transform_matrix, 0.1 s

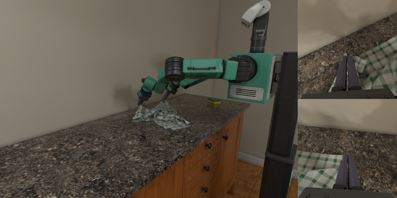R 672 -94 61, 62 0 -78, 0 -100 0, 2. L 683 152 75, 64 -29 -71, -42 -91 -1, 2. Camera -171 1014 405, 65 -72 -24, -75 -67 0
right matrix: 0.781 0.002 0.624 0.672 0.004 -1.000 -0.002 -0.094 0.624 0.004 -0.781 0.061; gripper: 0.002
left matrix: 0.643 -0.416 0.642 0.683 -0.302 -0.909 -0.286 0.152 0.703 -0.010 -0.711 0.075; gripper: 0.002

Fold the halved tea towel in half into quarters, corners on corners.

right matrix: 0.732 0.002 0.681 0.675 0.003 -1.000 -0.001 -0.111 0.681 0.002 -0.732 0.108
left matrix: 0.655 -0.252 0.712 0.682 -0.177 -0.968 -0.180 0.160 0.735 -0.008 -0.678 0.117; gripper: 0.003
